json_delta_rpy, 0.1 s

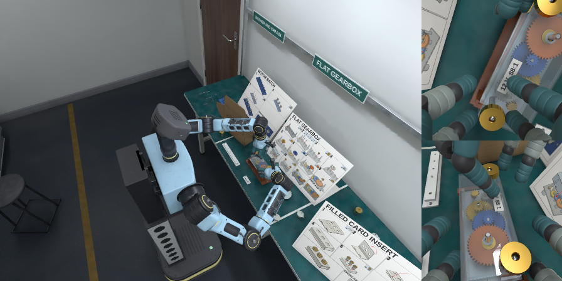R 533 -52 87, 14 81 -58, 99 -17 0, 72, tips 18 -44 131, 19 44 131, -19 33 132, -19 -35 132. L 556 34 98, 6 -12 -99, -91 -41 0, 25, tips 19 21 131, 19 -21 131, -19 -21 131, -19 21 131. Base. Camera -24 -658 1259, 24 60 -76, 91 -42 -4

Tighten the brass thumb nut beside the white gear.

{"left": {"position": {"x": 1.3, "y": 3.4, "z": 0.0}, "rotation": {"roll": -0.2, "pitch": 0.0, "yaw": 10.4}}}
